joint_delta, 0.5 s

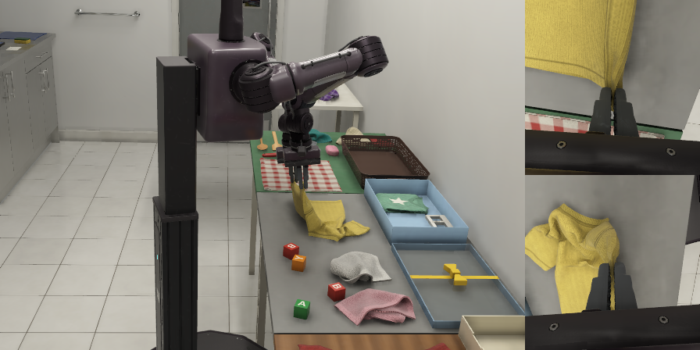R joints 109 8 -122 130 -60 -9 131, 291 -46 972, 12 -3 -99, -96 25 -12, 4. L joints 90 50 -125 122 -54 -24 51, 355 187 893, 12 -3 -99, -96 25 -13, 3. Torso joints 830. Base. Camera -427 -1701 1705, 31 88 -37, 95 -31 4

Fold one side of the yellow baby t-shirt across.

R444469480487521470515502 L436511505490506480475497 B500500500
